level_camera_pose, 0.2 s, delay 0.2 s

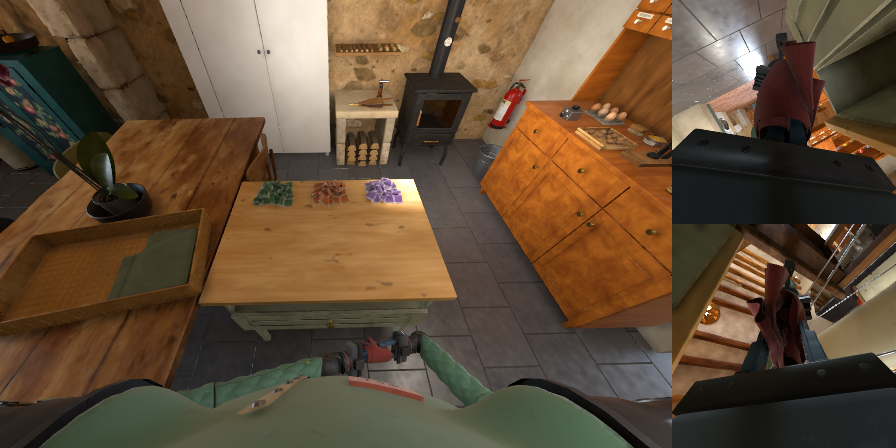R 173 1015 197, -90 -36 -23, -7 66 -75, 41. L 147 1001 189, 88 38 30, 1 -63 78, 4. Base. Head 0 50. Camera 1608, 0 77 64, 100 0 0
R543754299410464477493566425041 L537750297588538530501437578004 B500500500 E500500

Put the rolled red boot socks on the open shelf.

R543754299410464477493566425028 L537750297588538530501437578000
